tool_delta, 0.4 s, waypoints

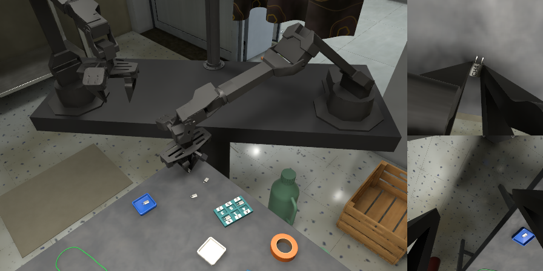R -264 495 688, -1 100 -1, 100 1 -4, 66. L -77 671 583, -6 100 8, -75 0 -66, 10. Camera 684, -3 68 73, 100 5 0

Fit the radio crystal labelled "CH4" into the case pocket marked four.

R500500500 L531498464498502467498
